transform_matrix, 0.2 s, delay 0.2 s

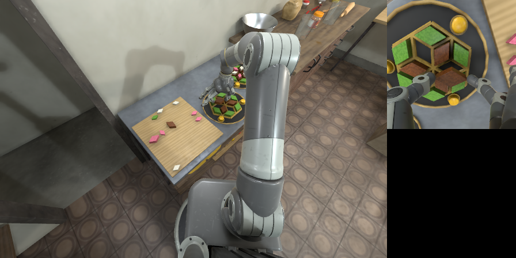R 687 45 76, -1 3 -100, -27 96 3, 63, tips 0 -44 176, 30 114 166, 0 42 178, -30 114 165. Camera 10 161 783, 53 4 -84, 7 -100 0
matrix: -0.963 -0.268 -0.010 0.687 -0.269 0.963 0.025 0.045 0.003 0.027 -1.000 0.076; gripper: 0.063; thumb: 0.000 -0.044 0.176; index: 0.030 0.114 0.166; middle: 0.000 0.042 0.178; ring: -0.030 0.114 0.165

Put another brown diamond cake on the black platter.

matrix: -0.964 -0.267 -0.004 0.687 -0.267 0.964 0.023 0.044 -0.002 0.023 -1.000 0.064; gripper: 0.048; thumb: 0.000 -0.041 0.175; middle: 0.000 0.037 0.177
